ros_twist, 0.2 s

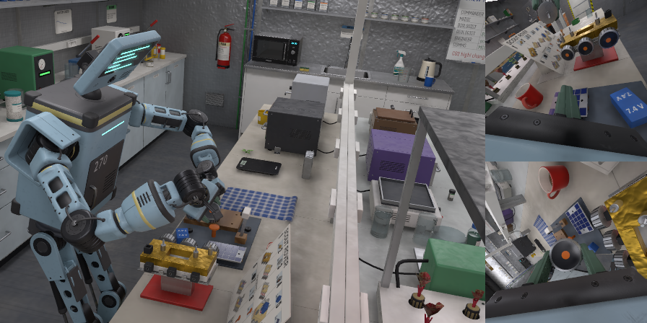R 544 -213 263, 14 72 -68, -35 -61 -71, 54. L 496 3 147, 35 -88 -32, -77 -8 -64, 0. Base. Camera 846 -1487 953, -16 92 -37, 98 20 9

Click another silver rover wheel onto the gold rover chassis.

right_twist: {linear: {x: -0.003, y: -0.217, z: 0.003}, angular: {x: 0.48, y: 0.35, z: -0.37}}
right_gripper: {position: 0.044}
left_twist: {linear: {x: 0.084, y: -0.215, z: -0.046}, angular: {x: -0.01, y: 0.01, z: -0.20}}
left_gripper: {position: 0.000}
cmd_vel: {linear: {x: 0.000, y: 0.000}, angular: {z: 0.00}}
